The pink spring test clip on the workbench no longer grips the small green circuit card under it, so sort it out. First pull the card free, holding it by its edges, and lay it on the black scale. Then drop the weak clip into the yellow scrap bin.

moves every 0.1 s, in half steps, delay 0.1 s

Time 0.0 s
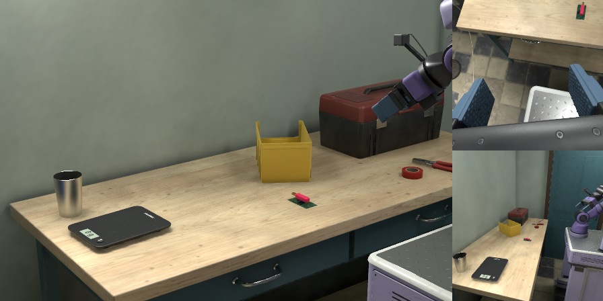C518 R582601627441567544559499581094e711565573

hold
R495500507497498501500e492492503
R485500520493494501500e481478510
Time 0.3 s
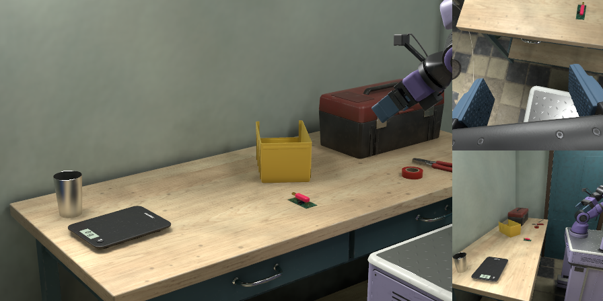C518 R582601628440567543558500581094e710564573

R471502540488490504500e462452524
R458506561482486508500e444422546
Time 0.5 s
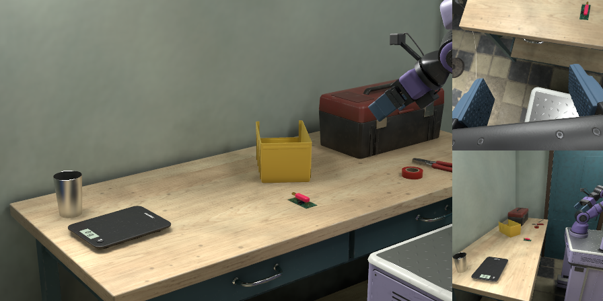C518 R579601632438569538555504583094e706559575

R449510578481488510500e429404568
R445512588483492510500e421396589
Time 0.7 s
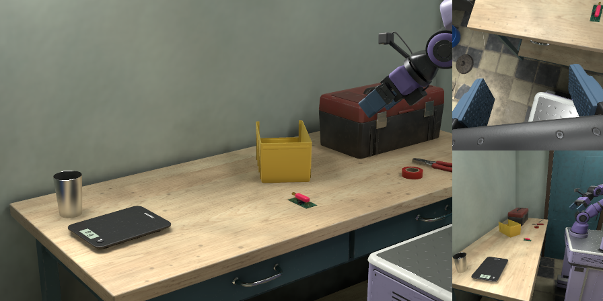C518 R574602638435569531552510585094e703555578

R448518591483496510500e416396606
R452522593485500511500e417406619
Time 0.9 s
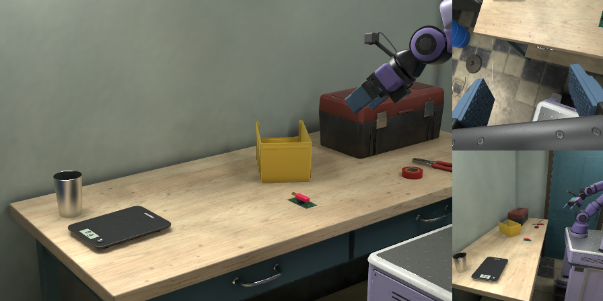C518 R567604650431568524549520585094e690538594

R453526593488502508500e419416629
R459530591491506505500e424428638
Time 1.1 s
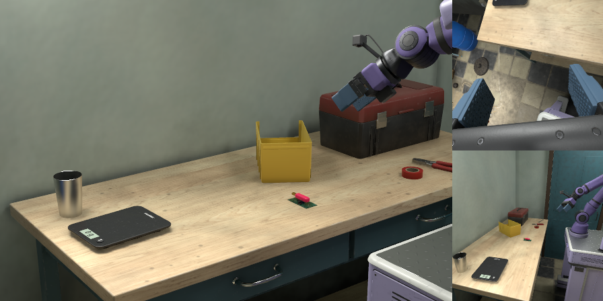C518 R563606658429567521548524584094e685533601

R465530581494508504500e438442641
R476526559497506503500e456464614
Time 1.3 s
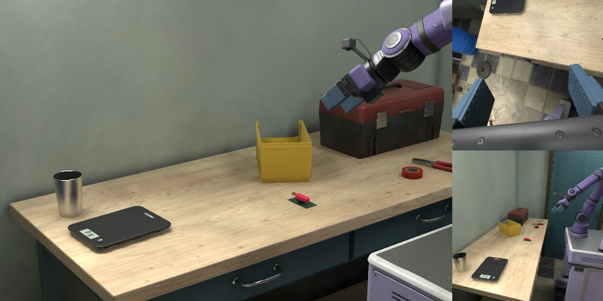C518 R558610668428567521550528582094e676524616

R484522545497504501500e459482563
R485520542498506499500
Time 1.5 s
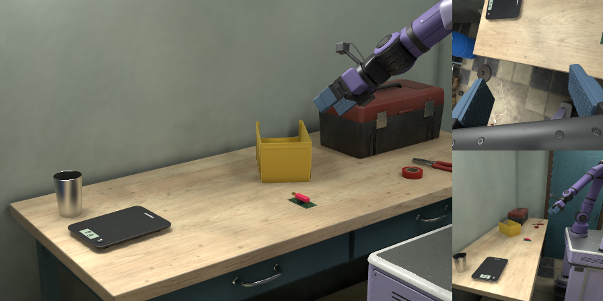C518 R555614675428567521552530580094e669519631

R486520540498506499500
R488520536498504499500
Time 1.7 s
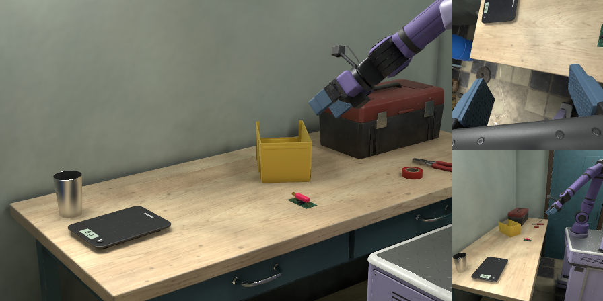C518 R554615679429567523554530579094e666519632

R491518533498504499500
R492518531500506500500
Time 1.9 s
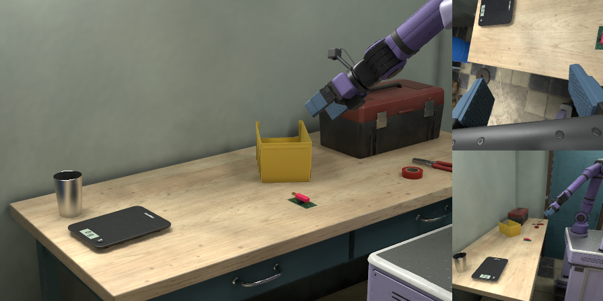C518 R552618683430567523555531578094e660519633

R492518531501506498500
R492518531499504497500
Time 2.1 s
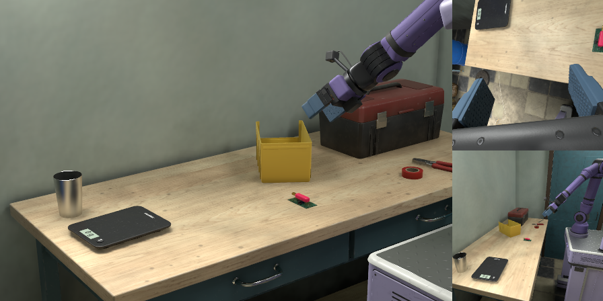C518 R551620687430567525557531577094e656519634

R493518527498504499500
R494516526501504498500
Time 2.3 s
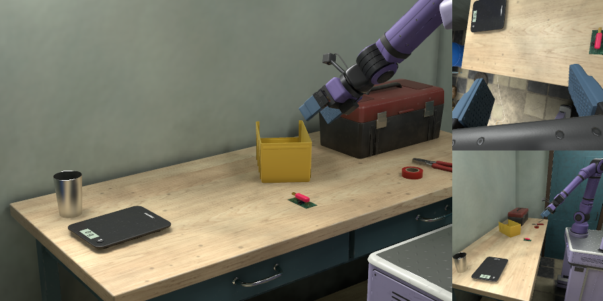C518 R550622691431568525558531575094e652519637

R495516524499504497500
R495518524499504497500
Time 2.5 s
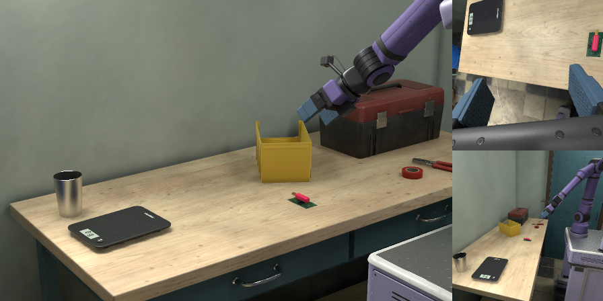C518 R549624693432569526559530575094e648519638

R495518524501504498500
R495516524501504498500
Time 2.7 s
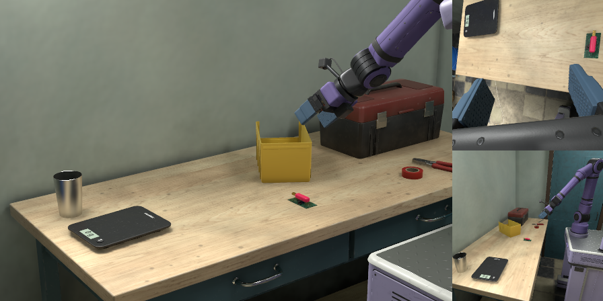C518 R548626696433569527561530574094e645519640

R495520528501506498500e448514483
R493530538500506496500e422524468
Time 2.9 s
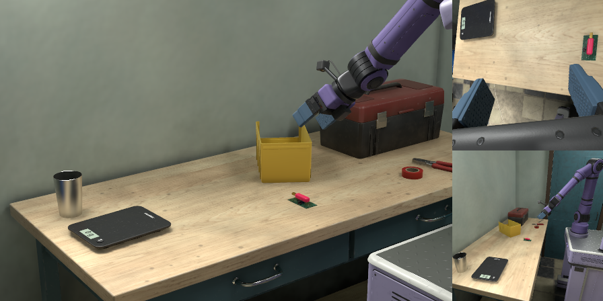C518 R547628699434570528562529573094e640520639

R493540545500508494500e402536460
R493546549501510492472e395542470
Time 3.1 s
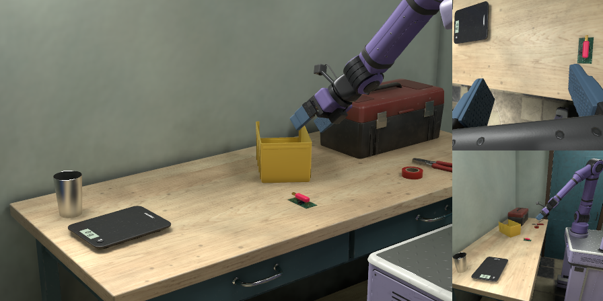C518 R546634705437572530566528570094e626525634

R494558558500510489500e385550486
R494574567502512486500e373562500
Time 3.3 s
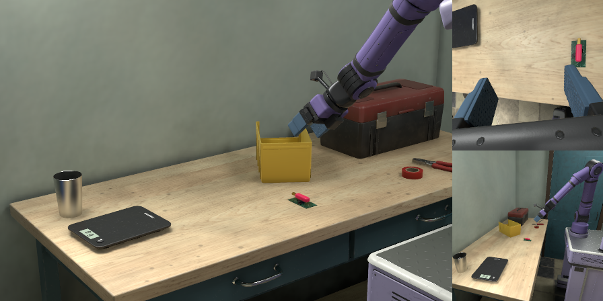C518 R545640712441574533569525568066e614530632

R499586566502512484500
R501588561501510481500
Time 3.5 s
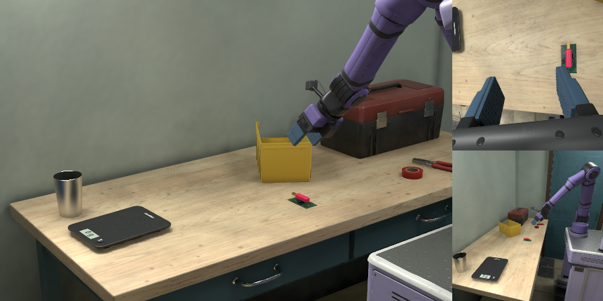C518 R544648718446577535573521565066e606534632

R505590552501510481500
R509596547502510479500
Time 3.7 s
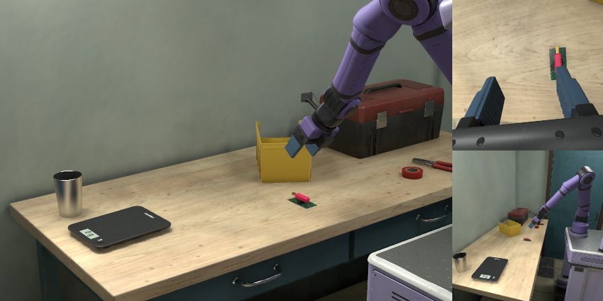C518 R545661726455581538577514562066e587547635

R512594535502510479500e416580520
R515584526501508481500e434568519
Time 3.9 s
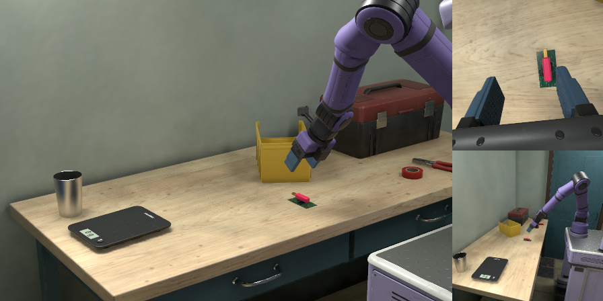C518 R545670729461584539580509560066e581552636

R514564514502504486500e453554513
R510546506502502490500e468538509
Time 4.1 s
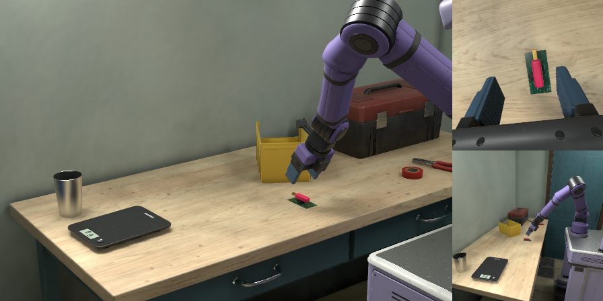C518 R547679732468586540582503558066e574560639

R506520502e486518503
R503504499501500498500e496504500
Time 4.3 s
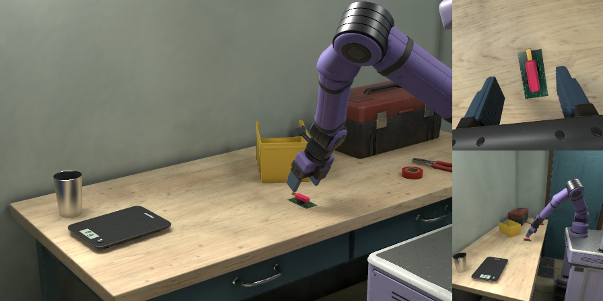C518 R547683732471586541582500557066e570565640

Re500498500
hold
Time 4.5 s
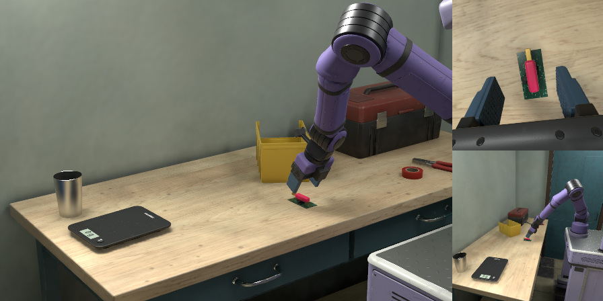C518 R548683732471587541582500557066e570565640

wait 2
R503496499
hold
R503496499
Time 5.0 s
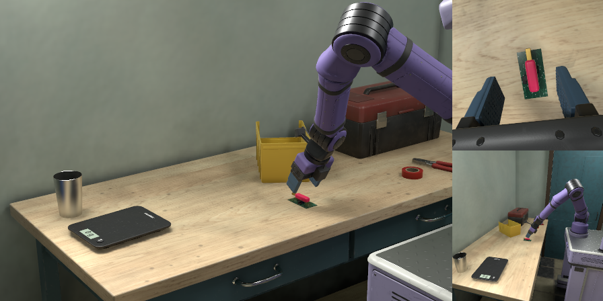C518 R548683732471587541582500557066e570565640

hold
hold
R503498499
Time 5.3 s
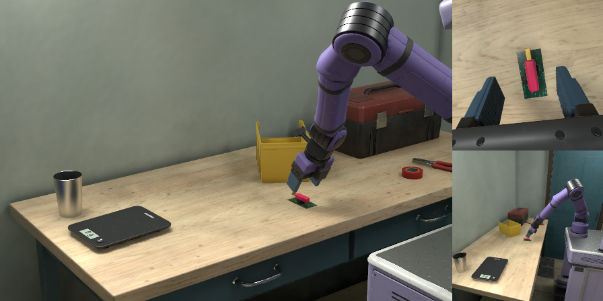C518 R548683732471587541582500557066e570564640

R502502501
R502510505
R501522507
